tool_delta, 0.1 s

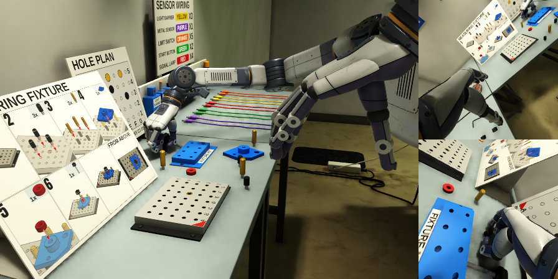R -135 403 1050, 0 100 0, -61 0 -79, 13, tips 17 27 107, 17 67 108, 6 44 74, -10 40 66, -21 39 60. L 143 163 417, 0 100 0, 91 0 -43, 96, tips 15 12 123, 21 -106 124, 4 -106 125, -13 -107 122, -28 -104 102. Base. Camera 415, 0 33 94, 100 1 0

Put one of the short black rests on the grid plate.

R500500500500500500493t500505500i500495500m500500500l500500500
